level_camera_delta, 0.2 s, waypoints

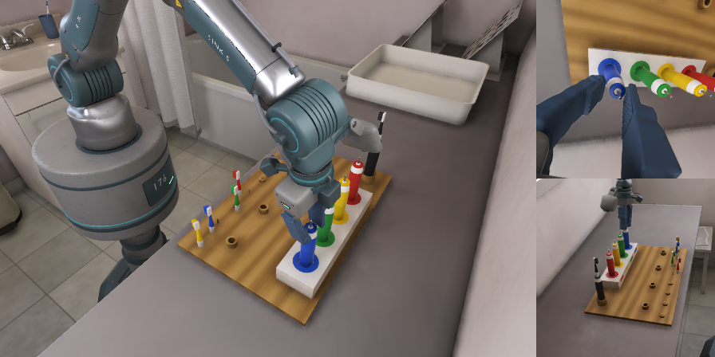R 85 445 398, 16 97 19, 68 -24 69, 29. Camera 616, 0 65 76, 100 0 0

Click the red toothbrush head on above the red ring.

R501494502500500500500
